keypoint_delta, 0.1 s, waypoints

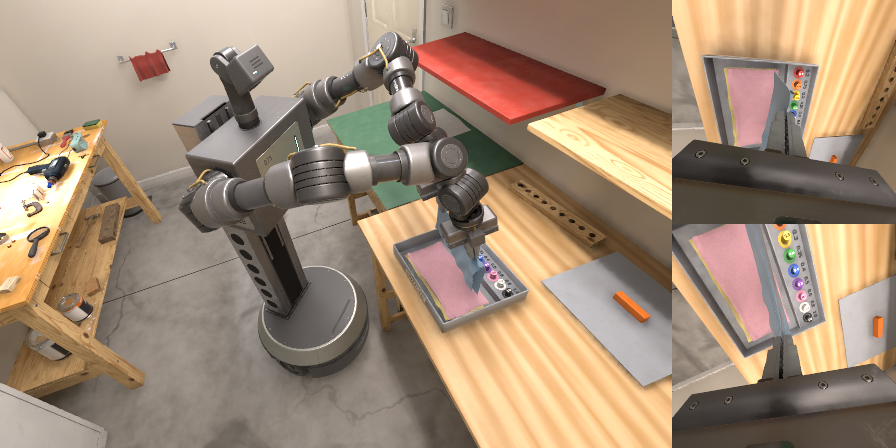R 227 661 528, 22 97 4, 96 -22 18, 2. L 198 660 694, 21 98 3, 96 -22 17, 2. Base. Camera 860, -11 70 71, 99 16 0

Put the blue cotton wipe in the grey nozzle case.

R517503495513498507503498508 L503503492502498508512497507 B500500500
